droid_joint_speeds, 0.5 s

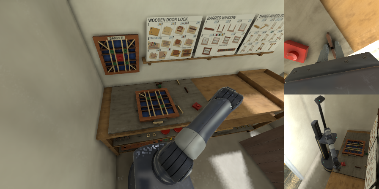R joints 58 76 36 1 68 -39, 402 -552 40, 1 0 -100, -34 -94 0, 22. Torso joints 545. Base. Head -8 48. Camera 19 140 769, 66 -10 -74, -15 -99 0

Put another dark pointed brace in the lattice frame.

[0.00, 0.00, -0.01, 0.00, 0.01, 0.02, 1.00, 0.000, 0.000, 0.000, 0.000, 0.00, 0.00]
